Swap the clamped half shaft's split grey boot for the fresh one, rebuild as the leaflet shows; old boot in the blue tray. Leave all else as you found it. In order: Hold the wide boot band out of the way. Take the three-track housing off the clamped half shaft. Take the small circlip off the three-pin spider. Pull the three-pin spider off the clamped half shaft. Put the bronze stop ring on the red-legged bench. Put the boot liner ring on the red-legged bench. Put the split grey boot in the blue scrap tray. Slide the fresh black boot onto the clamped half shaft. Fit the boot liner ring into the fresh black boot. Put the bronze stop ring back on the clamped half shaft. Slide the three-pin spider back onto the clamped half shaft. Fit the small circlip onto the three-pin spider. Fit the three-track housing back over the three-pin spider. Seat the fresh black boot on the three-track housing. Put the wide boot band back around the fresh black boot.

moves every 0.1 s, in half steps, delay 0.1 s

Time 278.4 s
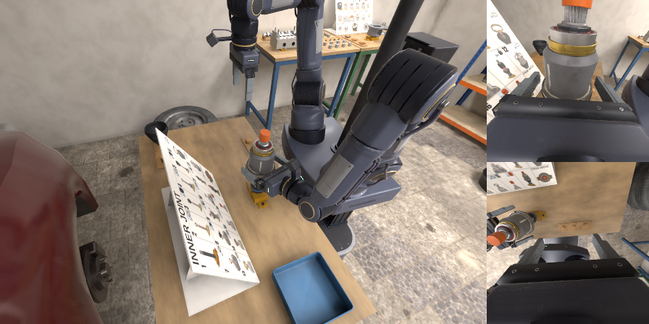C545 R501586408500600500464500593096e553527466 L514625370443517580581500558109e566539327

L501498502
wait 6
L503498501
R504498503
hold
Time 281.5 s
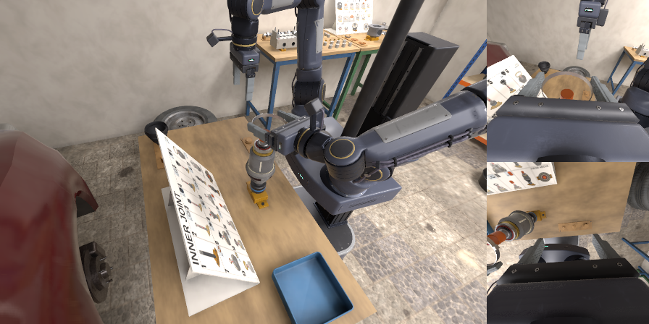C545 R501586408500600500465500593096e553527466 L516581365441518579580500560092e617534327

R507498488 L544460403500490500500e576540483
R514500469 L543466401500490500500e558530496
R524500444 L543466401500490500500e546522507
R531500423 L543466401502490499500
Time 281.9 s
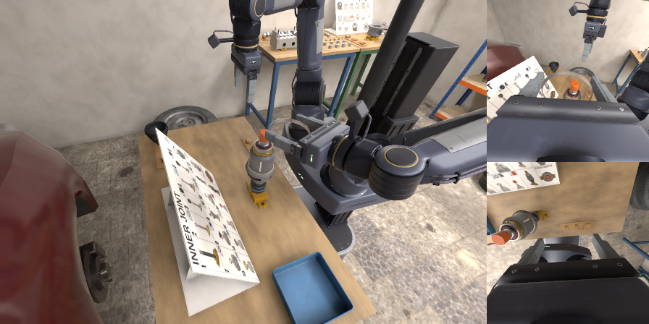C545 R502586403500600500465500594096e552527464 L524573344435517574575501566092e634543323

R538498408 L545466400502490499500
R539498401 L544466399500490500500
R539500401 L543466401500492500500
R538502404 L541464402500492500500
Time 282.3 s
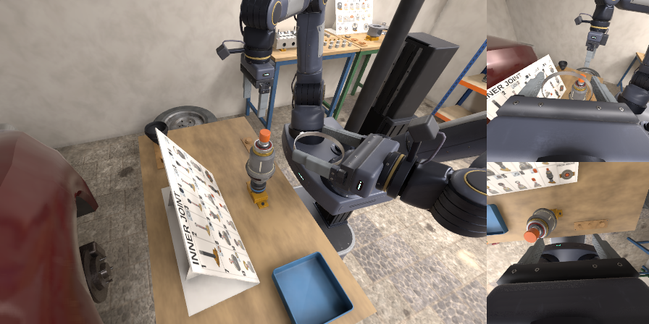C545 R510585384500600501465499593096e550527453 L533566323429517568570500572092e640545324

R536520409 L543464401500490500500
R530544425 L543464401500490500500
R520572455 L541466407500490500500
R507590483e500504478 L538468413500492500500
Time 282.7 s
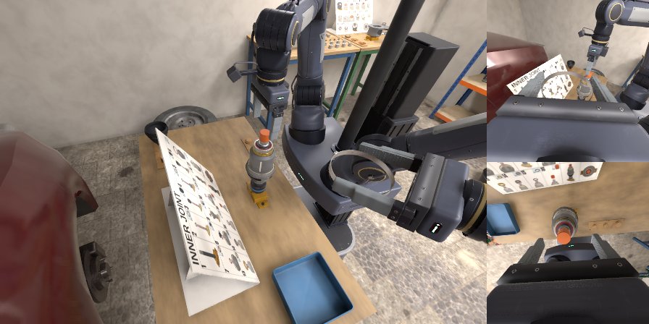C545 R516592366500600501464499593096e549530438 L542559302424517563564500577092e640546323

R501586502 L529474432500494500500
R500570504 L521480452498496501500
R502552504 L511488477
R501538502498500501468 L504494494
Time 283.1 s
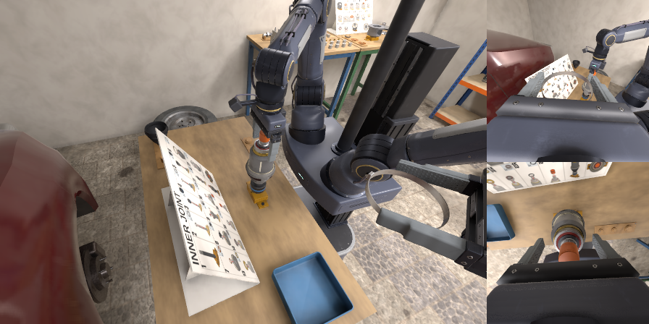C545 R517608365500600500464500593096e549531435 L548554288422518560561500580092e638547318

R501522502
R499510503
L502498504
R502500504
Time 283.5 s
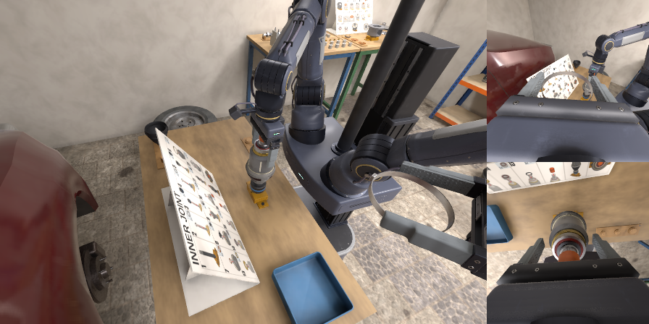C545 R517613365500600500464500593089e548531434 L548554288422518560561500579092e637548318

hold
hold
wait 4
L503498505
hold
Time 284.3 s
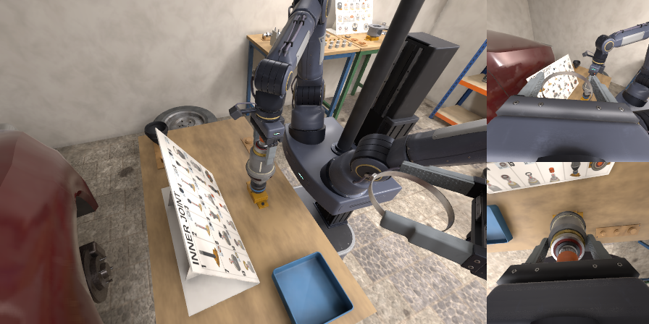C545 R517613365499600500465500593076e548531434 L548554288422518560561500579092e637548318

L500496504
hold
hold
R501482502
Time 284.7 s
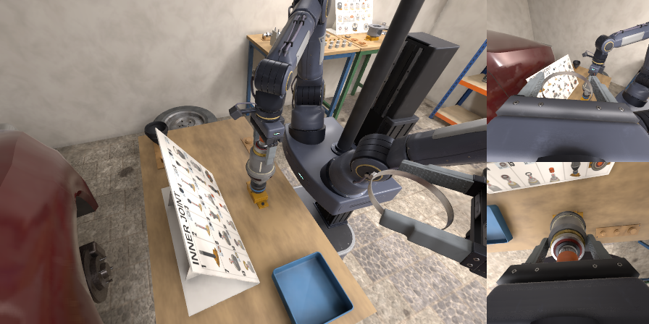C545 R517613365499600500464500593076e548531434 L548554288422518560561500579092e637548318

R501464502
R501432502 L504498503
R502410504
R497396512 L504498505500498500500
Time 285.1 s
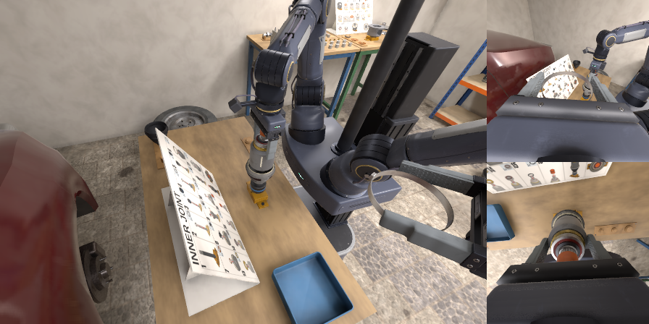C545 R517607365500600500464500593076e549531435 L547554288422518560561500579092e637548318

R492406529
R477442562 L502498504500500500500
R467486592500500500500
R459512607
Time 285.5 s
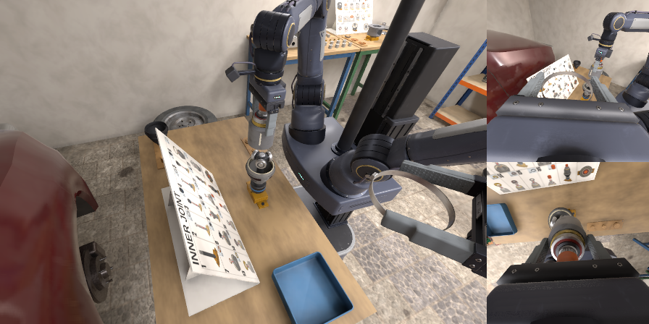C545 R515591371500600500464500593076e550529442 L548554288421517559560500580092e638547318

R461520603
R463530602
R465538602
R466540599
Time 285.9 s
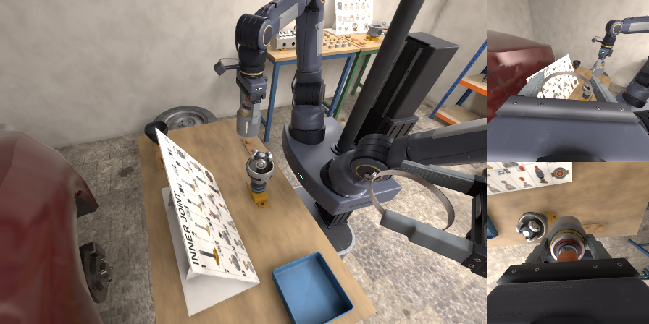C545 R505599395500600500464500593076e550527457 L548554288422518560560500580092e638547318

R464540600
R465538597
R464540600
R465546597 L502498504
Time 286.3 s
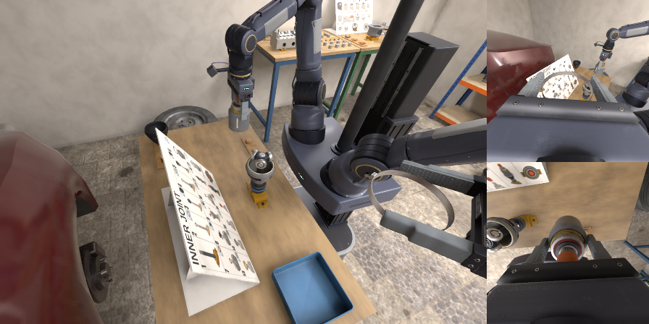C545 R497609415500600500464500593076e551527467 L548554288422517560560500580092e638548318

R469552586
R476570569
R485584547
R495594522
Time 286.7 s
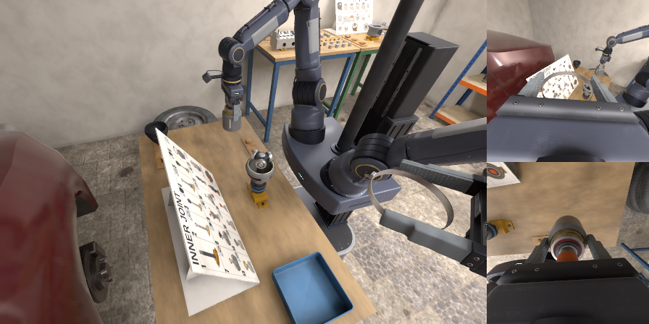C545 R491624431500600500464500593076e550528470 L548554288422518559560500580092e638548318

R499596507e451512450
R502578499e457514452
R504554500e466514466
R504530500e477512480
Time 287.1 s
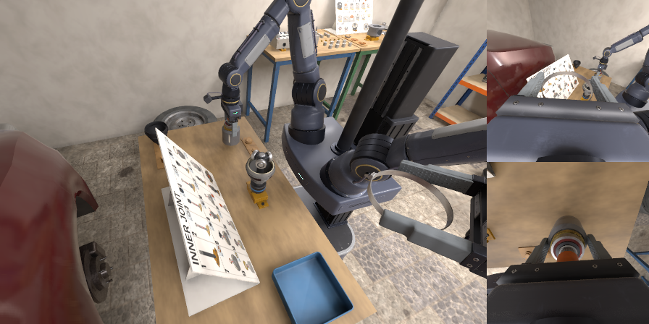C545 R490644433500600500464500593076e540530462 L547554288422518559560500580092e638548318

R504526500500500500520e481508489
R500514500e488506495
hold
R503502501
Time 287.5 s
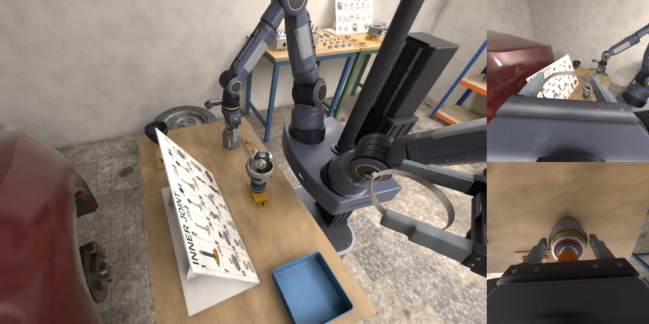C545 R490649433499600500464500593091e536532459 L548554288422517559560500580092e638548318

hold
hold
hold
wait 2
R501478502
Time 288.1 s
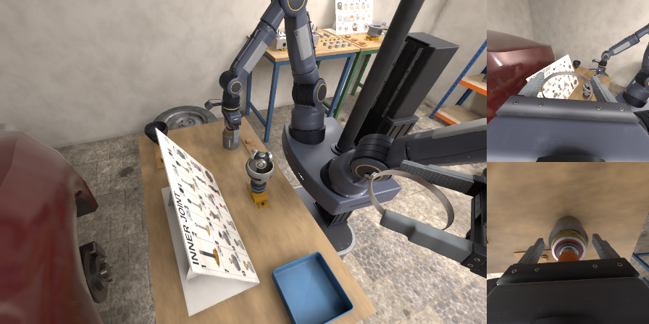C545 R491649433500600500464500593096e536532459 L548554288422517559560500580092e638548318

R501452502
R501422502
R502402499
R508396485
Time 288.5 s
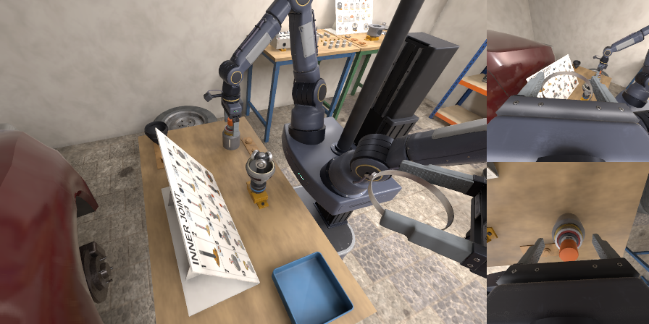C545 R491640433500600500464500593096e541530463 L548554288422517560560500580092e637548318

R516400464
R528420433
R536442414500500500460
R540460400499502498500
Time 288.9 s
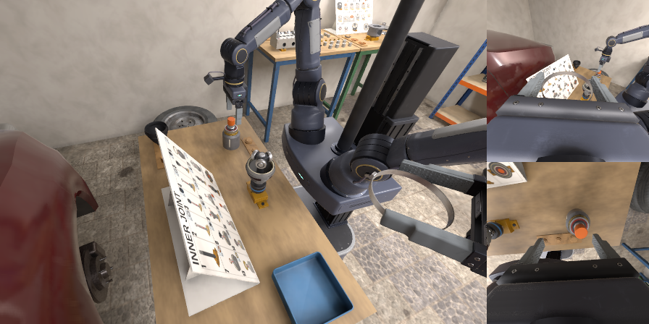C545 R495620423499600500464500593096e550528469 L548554288422517559560500580092e638548318

R540468400499508498500
R535476416500520500500
R531478427500532500500
R527480436498538501500
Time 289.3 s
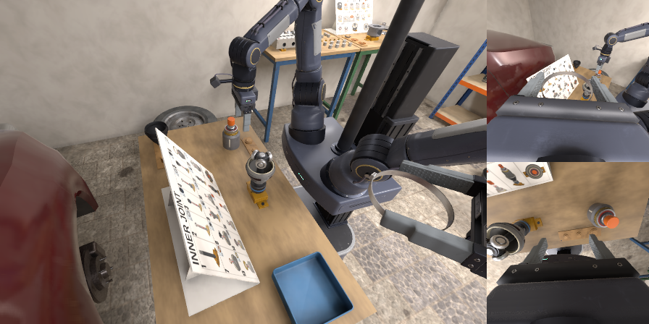C545 R502613404500600501474499597076e549527461 L548554288422518559560500580092e637548318

R526480439497540499500
R527482436498540501500
R527484436500538500500
R529488426500530500500
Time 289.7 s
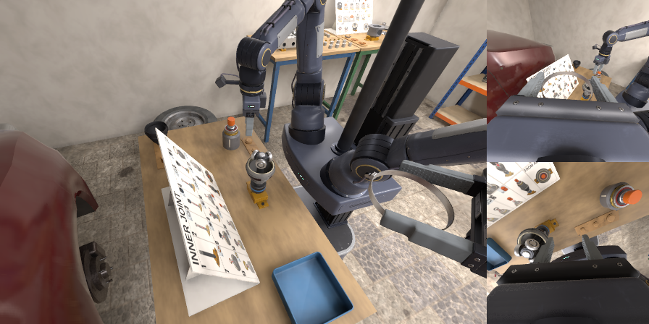C545 R507610390499600500502500600056e550527453 L548554288422518559560500580092e637548318

R530490416499522498500e507506432
R531498409
R531502409
R526504425498500501500
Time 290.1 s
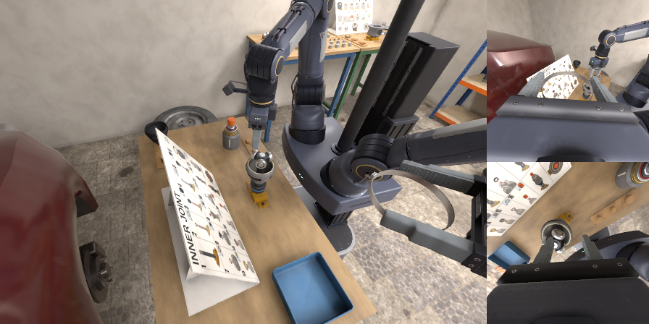C545 R513608372500600501515499599056e551529440 L548554288421518559560500580092e638547318

R517502452
R509500478
R504500494
hold
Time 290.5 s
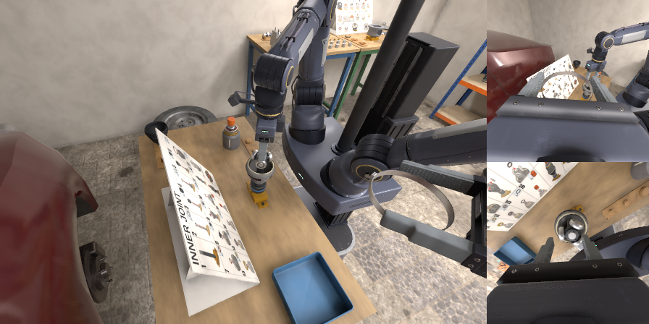C545 R516609363500600500515500599056e551531431 L548554288422517559560500580092e638547318

hold
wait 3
R500498504
hold
hold
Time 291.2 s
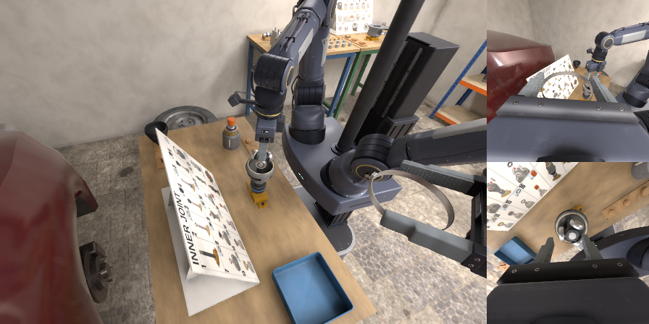C545 R516609363500600500515500599056e551531431 L548554288422517559560500580092e638547318

hold
R501512502
R501526502
R503530501
R502522499
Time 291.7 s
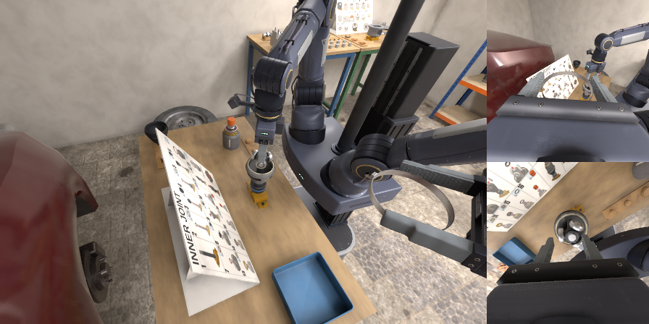C545 R516612363500600500515500599056e551531430 L548554288422517559560500580092e638547318

R501514497
R499504494
R500498491
R498498487
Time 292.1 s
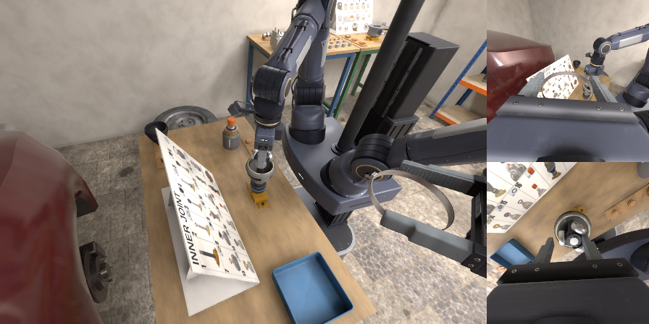C545 R516615362500600500515500599056e550532429 L548554288422517559560500580092e638547318

R498500483
R498498479
R499496474496500500507
R497496470
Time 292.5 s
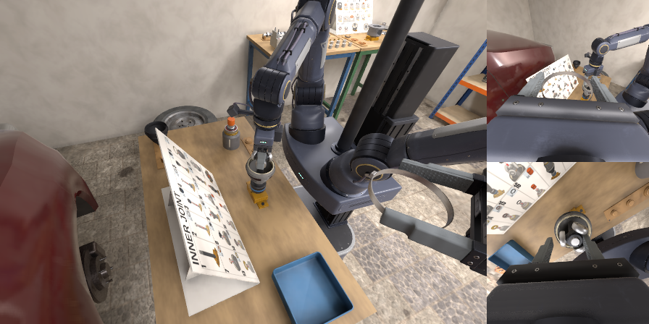C545 R516615362500600502515498599059e550533426 L548554288422518560560500580092e637547318

R499494470
R499492470
R499490471
R499490474
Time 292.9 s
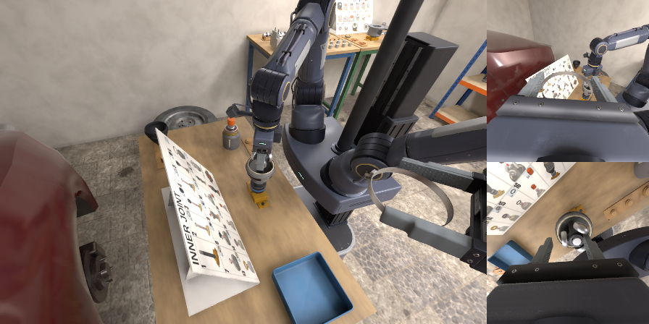C545 R516615361501600504516496599061e549534425 L548554289422518559560500580092e637547318

hold
hold
R502488486
R504486498490500503517
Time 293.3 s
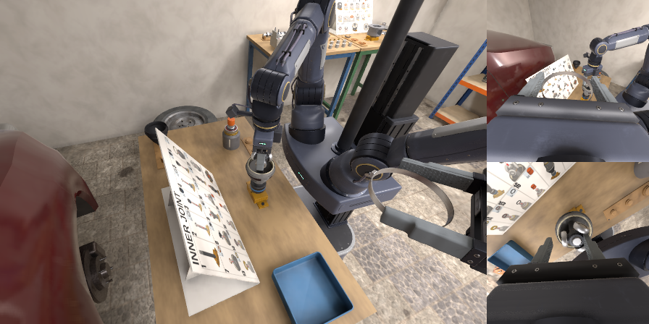C545 R516615361501600504516496599061e549534425 L548554289422518559560500580092e638548318

R505480506
R504478513495496503500
R502484517498488501500
R502490513498478501500
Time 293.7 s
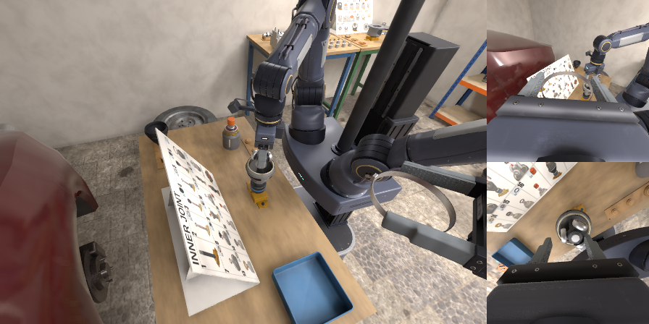C545 R516612362500600501514499599071e550532429 L548554287421517559560500580092e638547318

R500496509500470500500
R501498506500464500500
R501498506500464500500
R502496508500464500500
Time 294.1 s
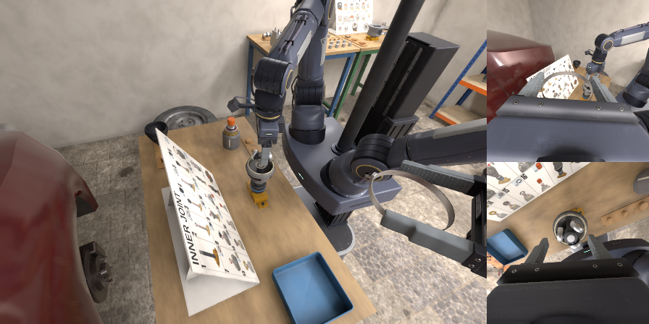C545 R516611364500600500495500600078e549531432 L548554288422517559560500580092e638547318

R502496508500466500500
R501496506500468500500
R501498506500478500500
R500498504500484500500
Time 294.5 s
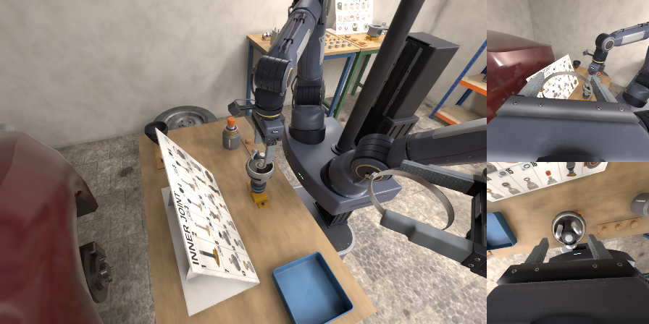C545 R516611365500600500473500596078e548531434 L548554288422517559560500580092e638547318

hold
hold
hold
R502510504500498500500
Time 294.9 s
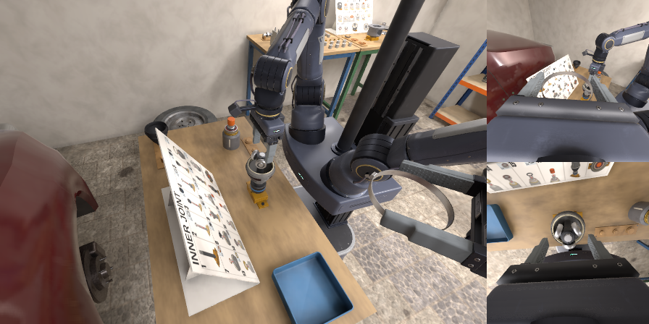C545 R516611365500600500464500593078e547531434 L548554288422517559560500580092e638547318

R502522504500496500500
R502532504
R502532504
R501528502
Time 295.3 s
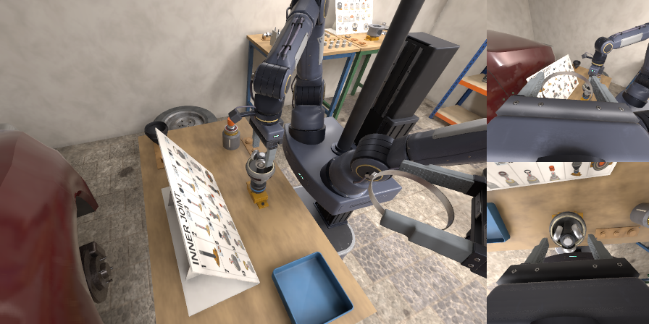C545 R517616365500600501462499593078e547532433 L548554288422517559560500580092e638547318

R501520502498500501472
R501510502
R501504502
hold
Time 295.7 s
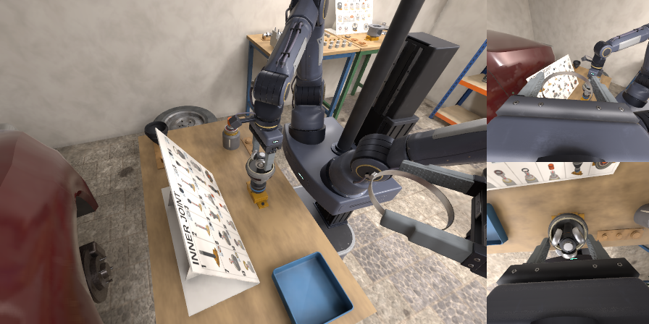C545 R516619365499600500462500593066e546532432 L548554288422517559560500580092e638547318

hold
R501500502
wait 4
R501496502
R501492502
hold
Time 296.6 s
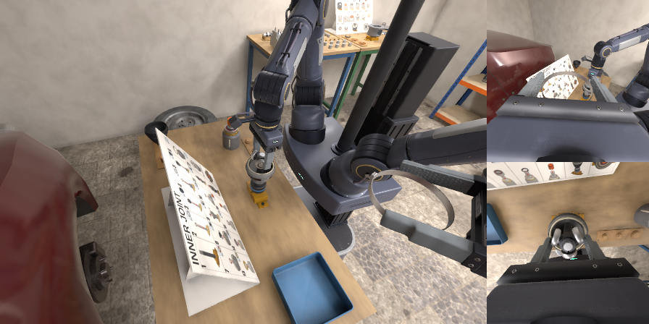C545 R517619365500600500462500593064e546532432 L548554288422517559560500580092e638547318

R501492502
hold
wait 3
R501496502
R501498502500500500514
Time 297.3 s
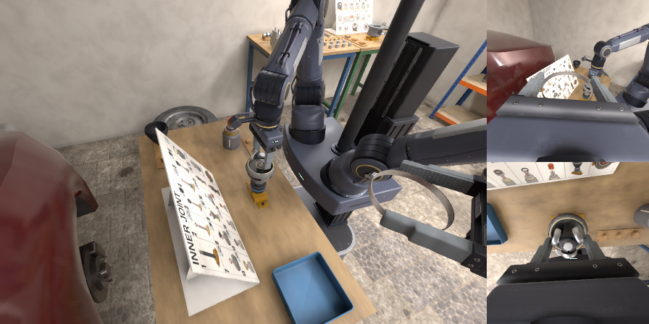C545 R517619365500600500462500593064e546532433 L548554288422518559560500580092e638547318

R501500502
hold
hold
R501500502
hold
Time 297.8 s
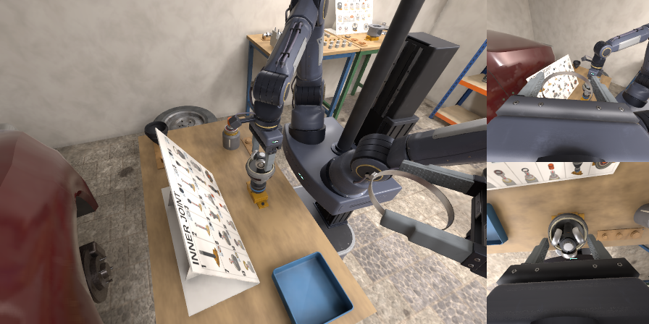C545 R516619365500600500462500593078e546532432 L548554288422517559560500580092e638547318

hold
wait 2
R502484504
R502468504500500500478
R501458502
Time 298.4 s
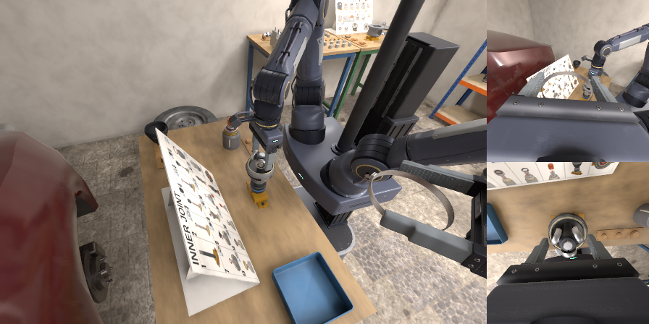C545 R517619365500600500462500593078e546532433 L548554288422517559560500580092e638547318

R500460500500502500500
R500472500500512500500
R502486499500522500500
R501494497500528500500
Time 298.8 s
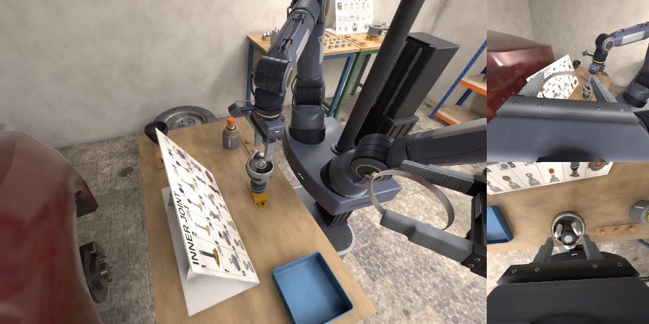C545 R516611365500600500467500595056e547531434 L548554288422517559560500580092e638547318

R501494497500534500500
R501494497500536500500
R501494497500538500500
R501494497498536501500
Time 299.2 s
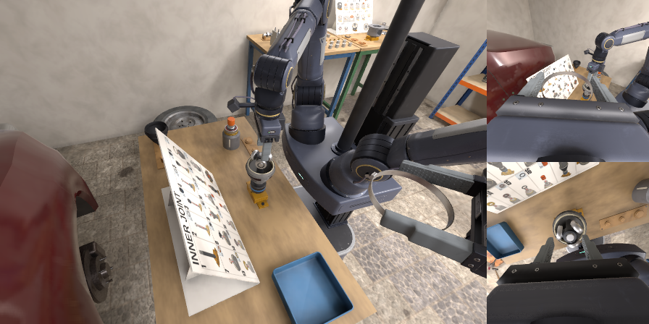C545 R516610364500600500491500600056e549531433 L548554288422517559560500580092e638547318

R499494498498532501500
R502496499500524500500
R500496500500516500500
hold
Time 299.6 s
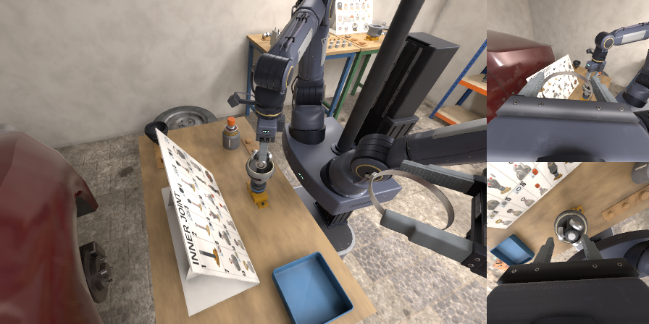C545 R516609363500600500510500599056e550531432 L548554288422517559560500580092e638547318

R501498502
hold
hold
R501514502
R502526504
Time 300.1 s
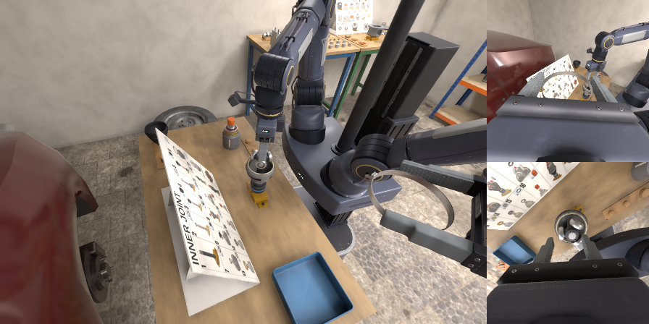C545 R516609363500600500513500599056e551531431 L548554288422517559560500580092e638547318

R502530504
R501524502
R501514497
R500504491
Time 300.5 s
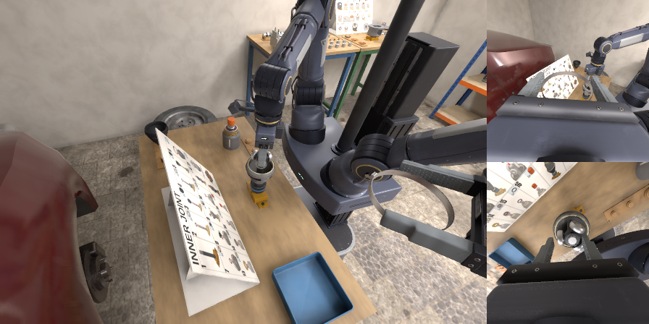C545 R516614363500600500513500599056e550532430 L548554288422517559560500580092e638547318

R499498489
R500498487
R500498482
R500500478
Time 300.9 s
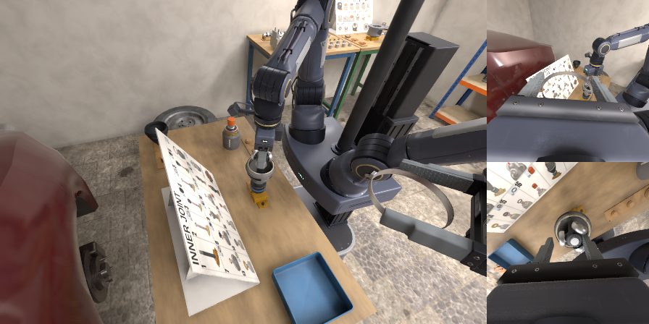C545 R516615362500600501514499599058e550533428 L548554288422518559560500580092e637547318

R499498474
R497498470494498501500
R497494470
R497492470490498503505
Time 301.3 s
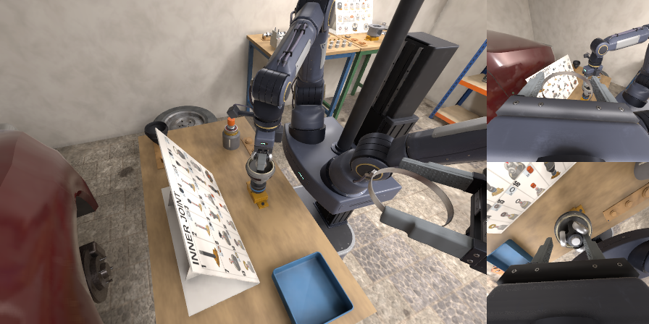C545 R516616362501600504514496599061e549534426 L548554289422518559560500580092e637547318

R497490470
R500490473
R500490473489500501500
hold
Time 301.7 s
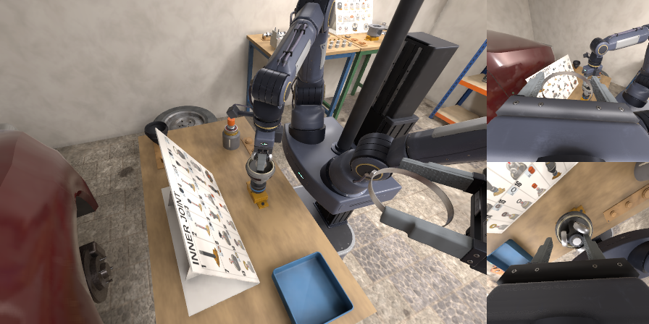C545 R516615361500600504513496599061e549534425 L548554289422518559560500580092e638548318

hold
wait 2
R502490486
R504486498490500503517
R503480507
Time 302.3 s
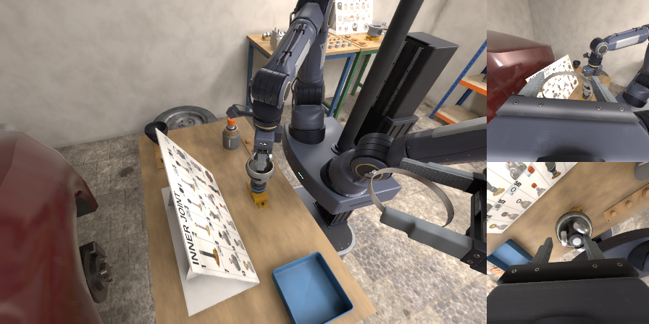C545 R516615361501600504513496599060e549534426 L548554289422518559560500580092e638547318

R504476513494496501500
R502484517497488499500
R502490513498478501500
R502496508498470501500
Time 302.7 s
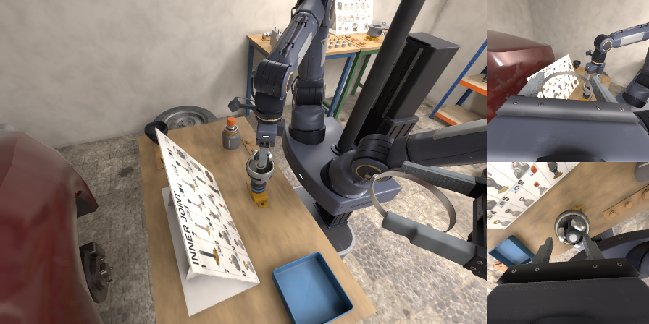C545 R517612363500600500511500599060e550531431 L548554287421517559560500580092e638547318

R502498508500464500500
R500498509500464500500
R502496508500464500500
R501496506500466500500
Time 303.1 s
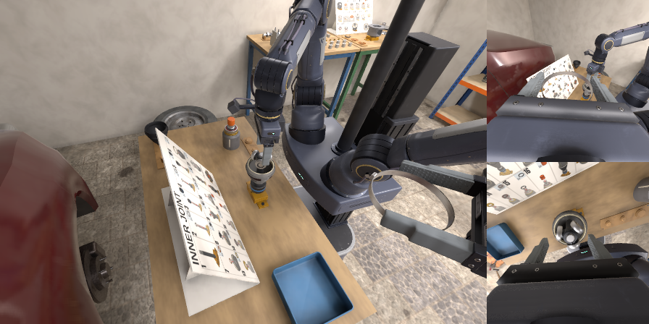C545 R516611364500600500486500599079e548531433 L548554288422517559560500580092e638547318

R501498506500470500500
R501498506500476500500
R502498504500484500500
R502498504
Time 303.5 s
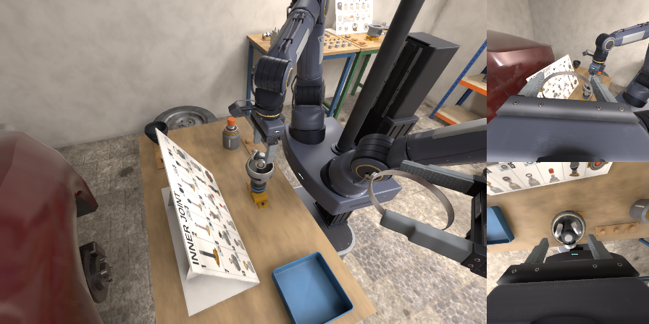C545 R517611365500600500465500594079e547531435 L548554288422517559560500580092e638547318

hold
hold
R499510503
R499522503500502500500
